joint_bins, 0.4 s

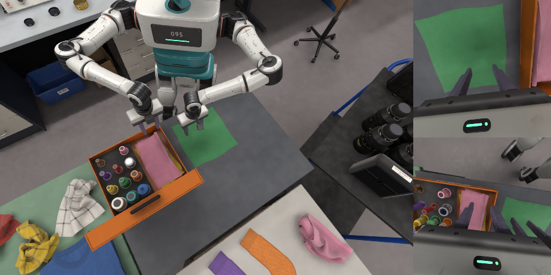R joints 99 24 -94 92 -84 91 -149, 479 -91 978, 3 -4 -100, -59 80 -5, 50. L joints 104 26 -112 104 -82 72 -71, 429 92 899, 0 0 -100, 57 -82 0, 63. Torso joints 363. Base. Camera 863 147 1849, -39 1 -92, -8 100 5

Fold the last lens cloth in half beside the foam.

125 112 129 137 128 124 154 99 127 147 128 107 132 135 88 110 128 128 128 128
